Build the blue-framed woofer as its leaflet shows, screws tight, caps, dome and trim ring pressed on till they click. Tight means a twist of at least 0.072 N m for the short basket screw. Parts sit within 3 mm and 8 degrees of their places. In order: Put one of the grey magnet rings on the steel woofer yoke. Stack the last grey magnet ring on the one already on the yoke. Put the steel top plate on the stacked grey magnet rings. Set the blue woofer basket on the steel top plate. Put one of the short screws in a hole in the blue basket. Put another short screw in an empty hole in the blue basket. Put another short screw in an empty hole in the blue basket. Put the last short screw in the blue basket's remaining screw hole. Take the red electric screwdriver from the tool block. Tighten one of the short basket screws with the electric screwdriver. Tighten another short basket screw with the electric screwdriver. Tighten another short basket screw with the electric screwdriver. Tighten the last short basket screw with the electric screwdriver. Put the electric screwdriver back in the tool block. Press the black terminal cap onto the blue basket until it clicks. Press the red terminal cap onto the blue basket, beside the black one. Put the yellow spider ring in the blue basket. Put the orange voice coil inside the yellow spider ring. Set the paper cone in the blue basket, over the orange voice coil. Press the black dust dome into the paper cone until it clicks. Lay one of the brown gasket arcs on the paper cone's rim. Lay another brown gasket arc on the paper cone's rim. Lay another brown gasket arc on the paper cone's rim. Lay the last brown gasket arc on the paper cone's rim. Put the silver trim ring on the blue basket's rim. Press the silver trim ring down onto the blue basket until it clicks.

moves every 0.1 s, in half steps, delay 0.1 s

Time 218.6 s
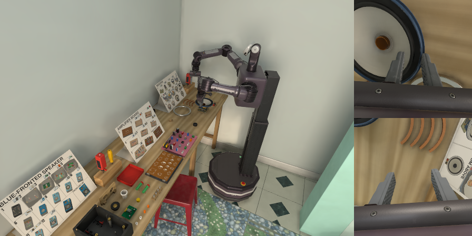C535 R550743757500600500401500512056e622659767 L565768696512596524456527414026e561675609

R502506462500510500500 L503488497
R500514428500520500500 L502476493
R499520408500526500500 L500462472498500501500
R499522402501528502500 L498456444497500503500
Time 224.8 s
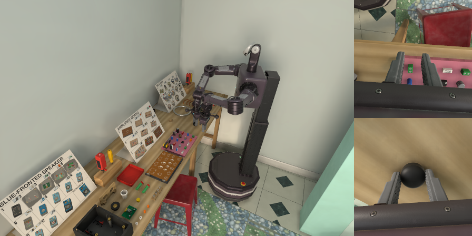C535 R548789647500600500469500595038e577686706 L559763589500600500455501411026e593669529

R504414502500506500500
R502402506500506500500e504432507
R506400513500506500500e509416511
R512402527500508500500e518410524
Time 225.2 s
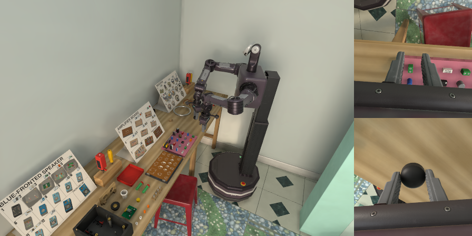C535 R548770647499600500473500596038e577675709 L559763589500600500455501411026e593669529

R520416549502508499500e523430546
R529434570500506497500e530440561
R536458584499506498500e536452572
R538478593500508500500e538472580
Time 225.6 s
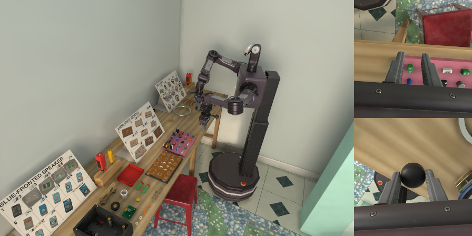C535 R552753659500600500478500598038e582659719 L559763589500600500455501411026e593669529

R539490597500508500500e540490583
R538496596502508499500e545498582
R539500595502506499500e549502579
R541500596500506500500e557502575
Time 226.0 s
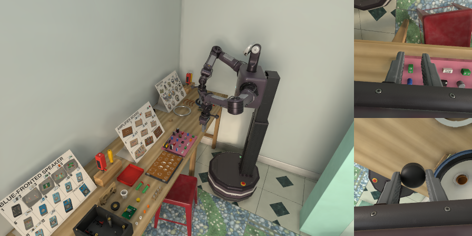C535 R560751680500600500484500599038e592655739 L559763589500600500455501411026e593669528

R541502596500508500500
R539508597500508500500
R537524592502508499500
R533544581502506499500
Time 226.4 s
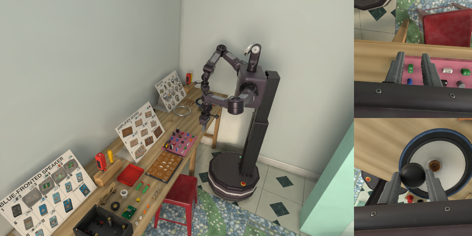C535 R568753701500600500490500599038e606656756 L559763589500600500455501411026e593669528

R524564561500506500500
R515578534500506500500
R507564515
R503530503
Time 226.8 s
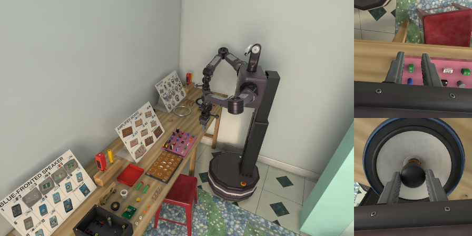C535 R573768713501600500494500600038e614665764 L559763589500600500455500411026e593669528

hold
hold
R503498500
hold
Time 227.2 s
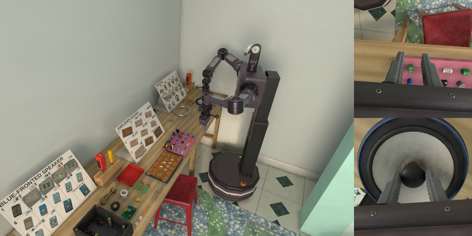C535 R573769713500600500494500600038e613667764 L559763589500600500455500411026e593669528

hold
R502500499
hold
hold
hold
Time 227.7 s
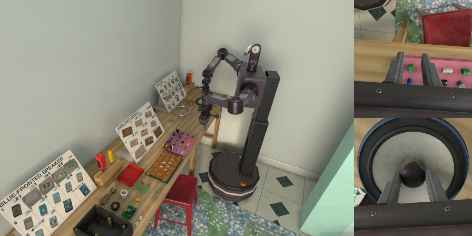C535 R573770712500600500494500600038e613667764 L559763589500600500455500411026e593669528

R503510500
R504520502500502503500e498522504
R504522502e498528504
R501522502e496522501
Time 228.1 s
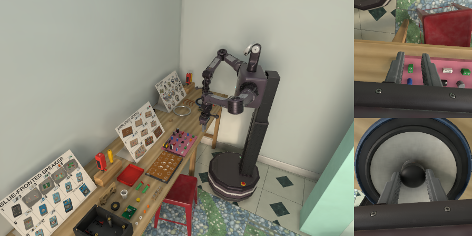C535 R573773712499600500495500600038e613669765 L559763589500600500455500411026e593668529

R502522499e493518498
R502518499
R503514500
hold
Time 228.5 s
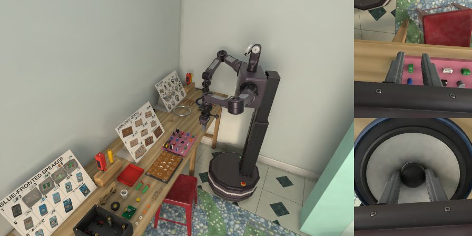C535 R573775713499600500495500600038e612672765 L559763589500600500455500411026e593669529

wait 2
R503514500
R503516500
R503518500
R503520500
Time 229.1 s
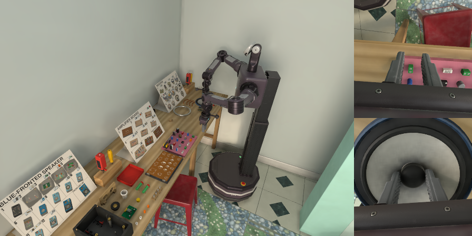C535 R573775713499600500495500600038e612672765 L559763589500600500455500411026e593669529

hold
hold
R503510500499500498510
R503502500500500500506
R503500500
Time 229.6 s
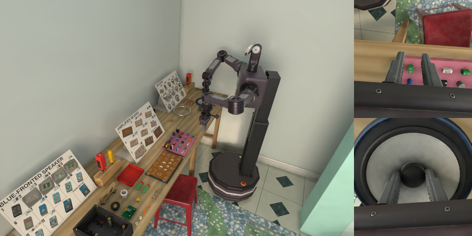C535 R573775713499600500495500600038e612672765 L559763589500600500455500411026e593669529

R504498499
R504488499
R503474500500498500500
R500444500500488503500
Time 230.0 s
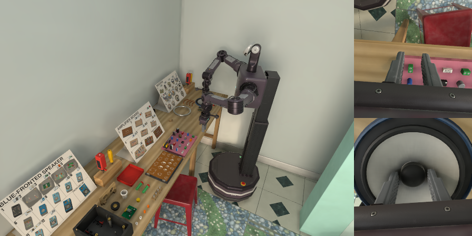C535 R573775713499600500495500600044e613672765 L559763589500600500455500411026e593669528

R500420500499480506500
R502404499499476506500
R503398495499472506500e531458506
R511398485499470506500e530444499
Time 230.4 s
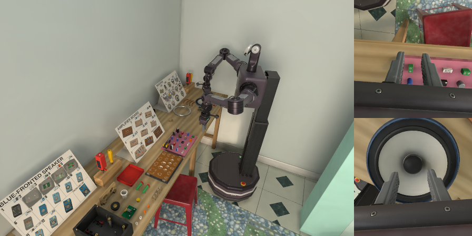C535 R573758712495600500482500598044e619666768 L559763589500600500455500411026e593669528

R519408482498470504500e532450497
R502446506498472504500e532480507
R478482539497472505500
R457498567497470505500
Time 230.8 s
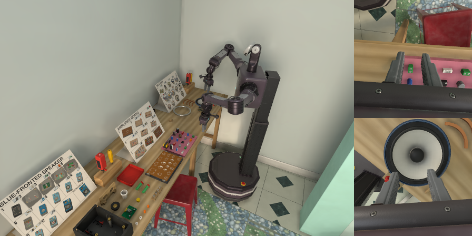C535 R574740711491600497460499592044e627658768 L559763589500600500455501411026e593669528

R444502583497470505500
R439504587497472505500
R439506584497472505500
R442522577497470505500
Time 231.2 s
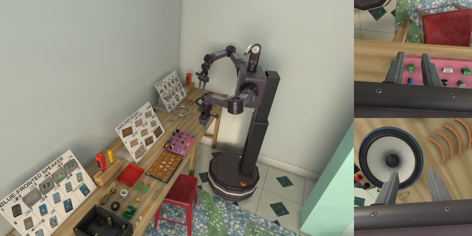C535 R562740728489599491441500581044e632662772 L559763589500600500455500411026e593669529

R448542569497470505500
R459568554497470505500
R474588537497470505500
R487598519497470505500e474544500
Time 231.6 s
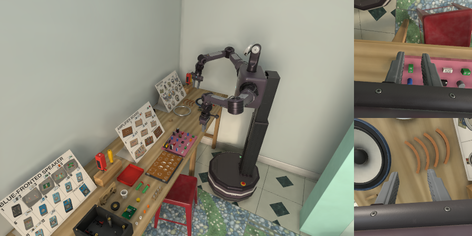C535 R551750743488598485424501565044e629665771 L559763589500600500455500411026e593669528

R497602503497472505500
R502600496495476504500
R502590496495480504500
R502554496
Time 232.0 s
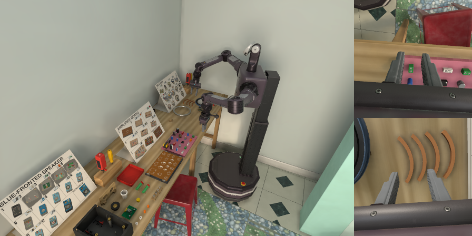C535 R549772745490597480412501548044e624674771 L559763589500600500455500411026e593669528

R502516496
hold
hold
hold
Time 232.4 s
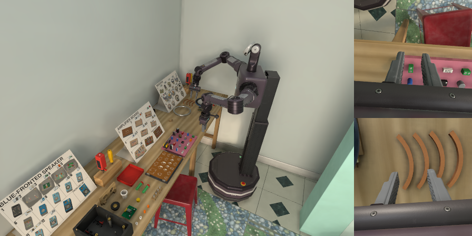C535 R549779745490597478410500544044e622676771 L559763589500600500455500411026e593669528

hold
R502498499500498500500
hold
R503498497
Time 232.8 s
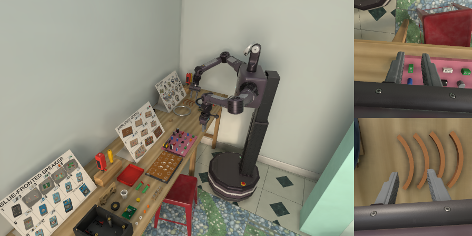C535 R548779745490597478410500543044e622676771 L559763589500600500455500411026e593669528

hold
R502498499
hold
R500502497500500500472
R501510494
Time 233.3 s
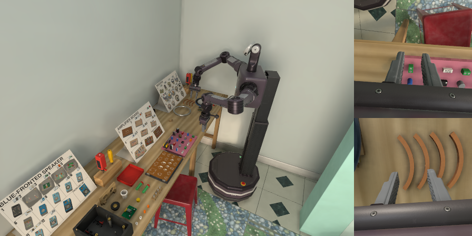C535 R549779745490597478410500543044e622676771 L559763589500600500455500411026e593669528

R502516493
R502518493
R501518494500502500500
R501518494
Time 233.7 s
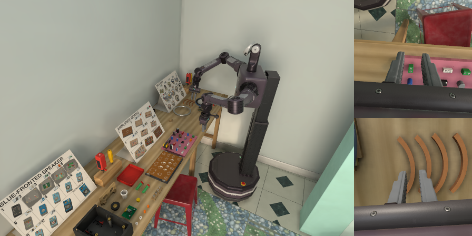C535 R548783743490597478410500543016e621678770 L559763589500600500455500411026e593669528

R499516496
R499516496
R499522493
R499528493
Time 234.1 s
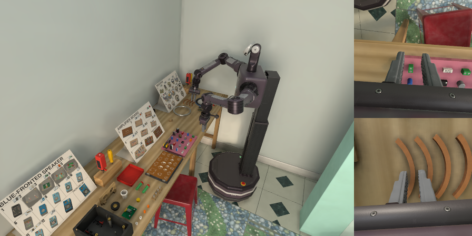C535 R548787742490597478410500544016e619679769 L559763589500600500455500411026e593669528

R501524494
R500510497
hold
hold
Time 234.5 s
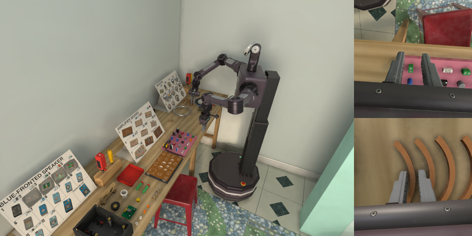C535 R547791742490597478410500544016e617681768 L559763589500600500455500411026e593669528

hold
hold
hold
R503498500
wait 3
R502498499501500502484
hold
hold
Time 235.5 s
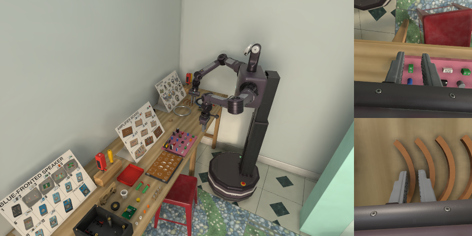C535 R547791742489597479410500544016e617681768 L559763589500600500455500411026e593669528

hold
hold
hold
R503496500
R503488500
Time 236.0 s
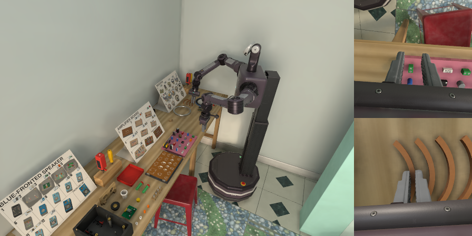C535 R547791742489597479410500544007e617681768 L559763589500600500455500411026e593669528

R502468499
R502444496
R505426491
R509418485499502498500
